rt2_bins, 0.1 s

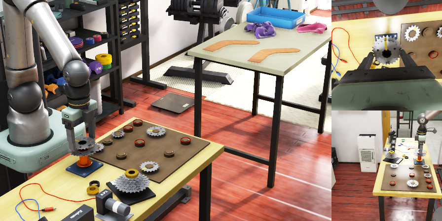R 373 -66 95, 0 0 -100, -1 100 0, 79. Camera 1442 -1097 900, -53 73 -43, 81 58 -1

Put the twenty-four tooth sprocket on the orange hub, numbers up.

0 128 128 126 128 128 128 96
